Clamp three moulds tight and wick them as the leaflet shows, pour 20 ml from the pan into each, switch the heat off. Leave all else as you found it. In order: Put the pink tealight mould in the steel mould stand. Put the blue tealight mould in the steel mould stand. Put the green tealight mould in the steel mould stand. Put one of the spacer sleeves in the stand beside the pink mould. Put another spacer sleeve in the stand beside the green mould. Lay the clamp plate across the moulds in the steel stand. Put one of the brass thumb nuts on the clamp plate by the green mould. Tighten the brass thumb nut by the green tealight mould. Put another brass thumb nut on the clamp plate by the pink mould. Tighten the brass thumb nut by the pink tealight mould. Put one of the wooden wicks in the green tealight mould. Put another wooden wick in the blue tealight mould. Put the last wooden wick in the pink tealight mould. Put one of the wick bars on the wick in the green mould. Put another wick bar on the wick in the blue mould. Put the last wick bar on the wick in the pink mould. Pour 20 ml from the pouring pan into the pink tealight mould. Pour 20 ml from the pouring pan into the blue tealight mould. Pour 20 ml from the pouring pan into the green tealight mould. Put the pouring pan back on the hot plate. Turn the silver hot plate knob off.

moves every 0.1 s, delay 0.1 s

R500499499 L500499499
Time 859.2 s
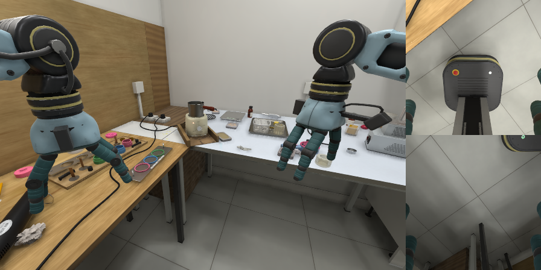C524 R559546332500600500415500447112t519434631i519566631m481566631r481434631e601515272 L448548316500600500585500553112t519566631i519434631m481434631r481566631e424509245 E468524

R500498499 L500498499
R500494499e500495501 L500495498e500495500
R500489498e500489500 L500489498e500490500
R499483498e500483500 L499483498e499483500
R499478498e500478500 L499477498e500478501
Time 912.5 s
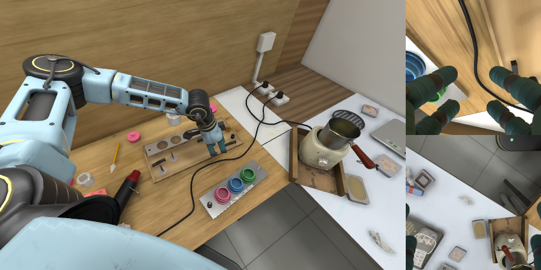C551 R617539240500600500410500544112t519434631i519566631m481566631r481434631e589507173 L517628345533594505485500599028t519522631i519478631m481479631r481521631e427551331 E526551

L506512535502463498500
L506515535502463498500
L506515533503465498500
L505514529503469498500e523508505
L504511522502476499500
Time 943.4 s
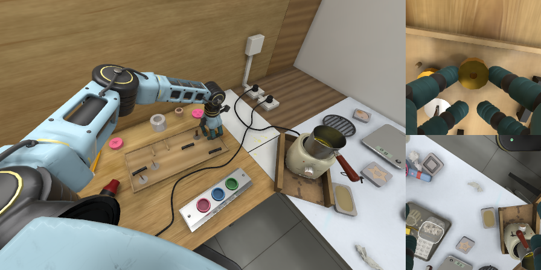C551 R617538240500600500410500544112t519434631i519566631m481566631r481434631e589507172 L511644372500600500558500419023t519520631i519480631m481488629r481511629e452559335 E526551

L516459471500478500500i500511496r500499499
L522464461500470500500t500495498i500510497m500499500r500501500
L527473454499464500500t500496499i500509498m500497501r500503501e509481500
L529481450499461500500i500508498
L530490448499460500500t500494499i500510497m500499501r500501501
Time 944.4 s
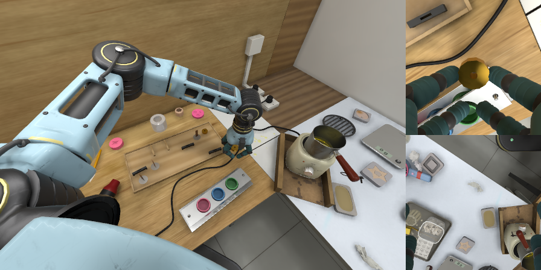C551 R617538240500600500410500544112t519434631i519566631m481566631r481434631e589507173 L533628336500600500600500503023t519520631i519481631m481488629r481511629e459547335 E526551

L524524458500466500500t500496499i500507498m500499501r500501501
L519525466500473500500t500495499i500508498
L512521477500482499500i500509497m500501499r500499499
L506516487500490499500i500508497m500501499
L502509494i500507498m500500499
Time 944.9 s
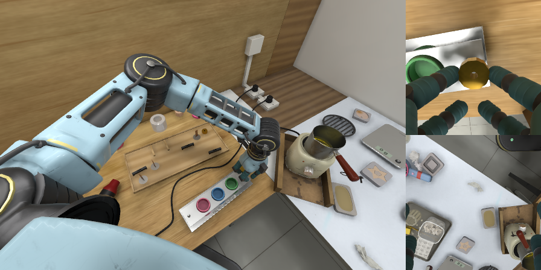C551 R617538240500600500410500544112t519434631i519566631m481566631r481434631e588507173 L541638321499600501590500543023t519520631i519481631m481487629r481512629e472552332 E526551

Lt500496498i500506498m500498500r500501500
Li500507498m500499501
Lt500494498i500508497m500501500r500499500
Lt500492498i500512496m500505499r500495499
Lt500489497i500517494m500510496r500491497
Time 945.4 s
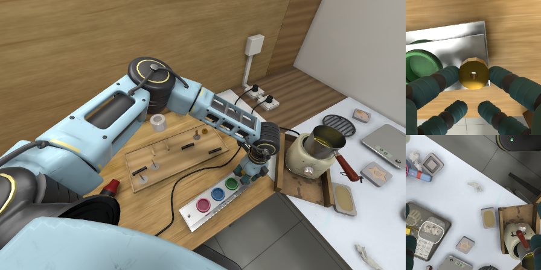C551 R617538240500600500410500544112t519434631i519566631m481566631r481434631e589507173 L542640320500600500589500545023t519520631i519481631m481488629r481511629e473553331 E526551

L498500500r500492497
L498502499t500491497i500516494m500504498r500496498
L499505499499500501500t500493498i500513496m500499501r500501501
L499508499t500495499i500510497m500496502r500504502
L499508499t500496499i500508498m500495502r500505502
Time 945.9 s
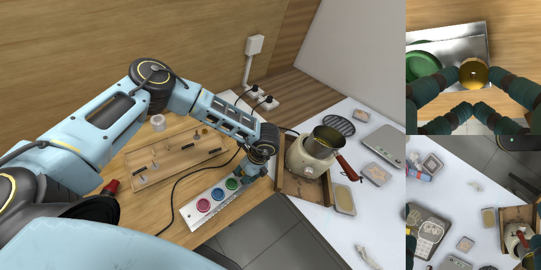C551 R617538240500600500410500544112t519434631i519566631m481566631r481434631e589507173 L542641320499600500589501545022t519519631i519481631m481492628r481507628e473554331 E526551

L499507499t500496499i500507498m500495502r500505502
Lt500497499i500506498m500495501r500505501
Lm500496501r500504501
Lt500496499m500498500r500502500
Lt500493498i500509497m500503499r500497499
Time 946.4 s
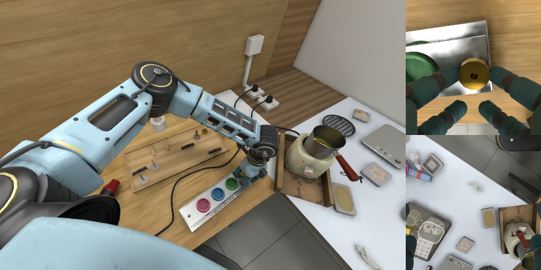C551 R617538240500600500410500544112t519434631i519566631m481566631r481434631e589507173 L542643320499600500589501545023t519520631i519481631m481486630r481514630e474555331 E526551

Lt500490497i500514495m500508497r500492497
Lt500489497i500515495m500509497r500491497
Lt500492498i500511496m500505498r500495498
Lt500498500i500504499m500498501r500502501
L498501500t500502500i500499500m500493502r500507502
Lt500504500i500497500m500492502r500508502
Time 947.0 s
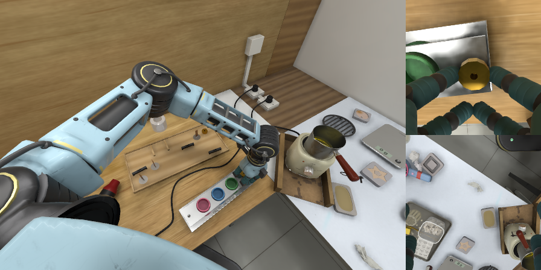C551 R617538240500600500410500544112t519434631i519566631m481566631r481434631e589507173 L542643320499600500589501545023t519520631i519481631m481492627r481507628e474555331 E526551

Lt500505500i500495500m500492501r500508501
Lt500503500
Lt500501500m500493501r500508501
L499499499m500494501r500507501
Lm500494501r500506501
